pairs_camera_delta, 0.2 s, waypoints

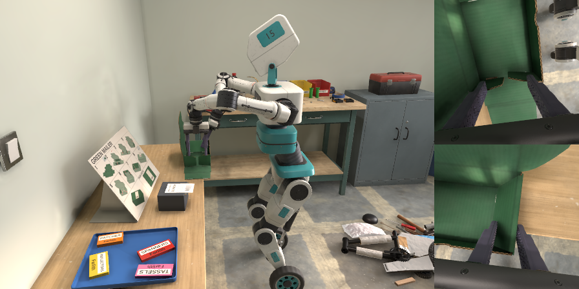R -84 -1 1818, -40 88 25, -6 -30 95, 36. L -105 45 1620, 2 93 36, 100 -3 2, 78. Base. Camera 698, -3 -93 -36

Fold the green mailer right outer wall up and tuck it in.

R: position x=-1 y=+13 z=+10 rotation rx=+3.4 ry=+0.2 rz=-0.3 grip=-11 | L: position x=+0 y=+8 z=+3 rotation rx=+0.2 ry=+0.1 rz=-0.5
